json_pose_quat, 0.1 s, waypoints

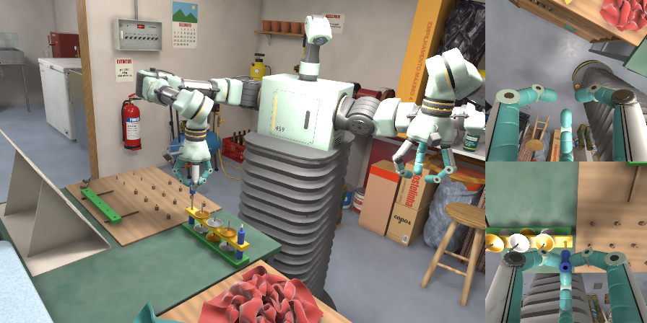R 451 -134 960, 2 -1 -100, -69 -72 0, 13, tips 0 -16 131, 12 7 132, -12 7 131. L 324 421 1118, 0 0 -100, 64 -77 0, 31, tips 0 23 132, 20 -12 133, -20 -12 133. Base. Camera 1163 463 1410, -80 -49 -36, -54 84 8
{"right": {"position": [0.451, -0.134, 0.960], "rotation": [0.002, 0.928, -0.372, 0.010], "gripper": 0.013, "thumb": [0.000, -0.016, 0.131], "index": [0.012, 0.007, 0.132], "middle": [-0.012, 0.007, 0.131]}, "left": {"position": [0.324, 0.421, 1.118], "rotation": [0.002, -0.941, -0.339, 0.000], "gripper": 0.031, "thumb": [0.000, 0.023, 0.132], "index": [0.020, -0.012, 0.133], "middle": [-0.020, -0.012, 0.133]}, "base": [0.000, 0.000, 0.000]}

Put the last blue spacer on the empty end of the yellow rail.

{"right": {"position": [0.451, -0.133, 0.923], "rotation": [0.001, 0.928, -0.372, -0.001], "gripper": 0.000, "thumb": [0.000, -0.014, 0.130], "index": [0.008, 0.005, 0.130], "middle": [-0.009, 0.005, 0.129]}, "left": {"rotation": [-0.001, -0.941, -0.338, 0.003]}, "base": [0.000, 0.001, 0.001]}
